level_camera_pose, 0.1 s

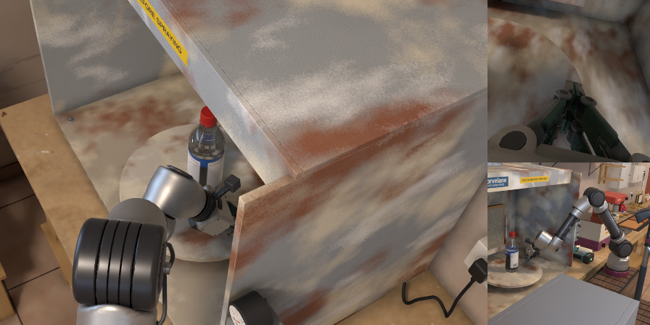R 105 1189 749, 60 77 21, 31 1 -95, 0. Camera 1283, 7 79 61, 100 -9 0
R526797437560577521531501405000

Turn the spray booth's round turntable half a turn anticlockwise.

R529799439561577520531500405000
